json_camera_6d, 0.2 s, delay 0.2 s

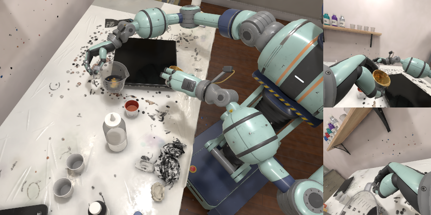R -264 -142 896, -8 99 -11, -100 -8 0, 0, tips 17 42 123, 23 57 123, 7 57 121, -12 68 122. L 46 -113 802, -23 -25 94, 93 22 29, 45, tips 15 -15 124, 23 -77 125, 6 -74 125, -10 -41 61. Camera 849, 8 -54 -84
{"right": {"position": [-0.264, -0.142, 0.896], "rotation": [0.008, -0.107, -0.994, -0.996, -0.084, 0.001], "gripper": 0.000, "thumb": [0.017, 0.042, 0.123], "index": [0.023, 0.057, 0.123], "middle": [0.007, 0.057, 0.121], "ring": [-0.012, 0.068, 0.122]}, "left": {"position": [0.046, -0.113, 0.802], "rotation": [0.282, -0.943, -0.176, 0.931, 0.225, 0.288], "gripper": 0.045, "thumb": [0.015, -0.015, 0.124], "index": [0.023, -0.077, 0.125], "middle": [0.006, -0.074, 0.125], "ring": [-0.010, -0.041, 0.061]}}

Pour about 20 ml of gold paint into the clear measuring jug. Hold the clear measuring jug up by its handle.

{"right": {"position": [-0.345, -0.152, 0.921], "rotation": [-0.033, -0.108, -0.994, -0.994, -0.104, 0.044], "gripper": 0.000, "thumb": [0.021, 0.066, 0.110], "index": [0.021, 0.046, 0.118], "middle": [0.005, 0.045, 0.114], "ring": [-0.012, 0.068, 0.122]}, "left": {"position": [0.092, -0.102, 0.863], "rotation": [0.128, -0.913, -0.386, 0.982, 0.061, 0.181], "gripper": 0.030, "thumb": [0.015, -0.019, 0.124], "index": [0.023, -0.075, 0.125], "middle": [0.006, -0.073, 0.125], "ring": [-0.010, -0.041, 0.062]}}
